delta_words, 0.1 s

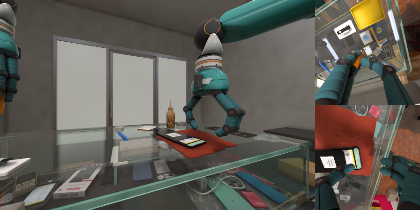R 124 63 263, -2 100 0, 53 1 -85, 56, tips 0 -37 135, 12 36 137, -12 36 136. L -393 -31 254, 7 100 -4, -99 7 13, 0, tips 0 -8 136, 12 -22 156, -12 -15 155. Base. Head -22 0. Camera 113, 0 0 100, 100 0 0

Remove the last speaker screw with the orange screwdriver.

R right 17 away 3 tipaway 0 open 1t500500500i500499500m500500500 L right 1t500499499i500505499m500501500 B503514500
